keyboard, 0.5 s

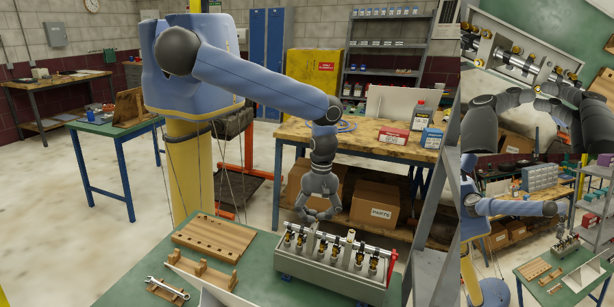R 265 586 787, 1 100 0, -99 1 12, 0, tips 0 -14 159, 15 14 161, -15 4 157. Camera 763, -1 41 91, 100 2 0

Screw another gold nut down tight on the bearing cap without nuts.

> d4 s5 e54 x1
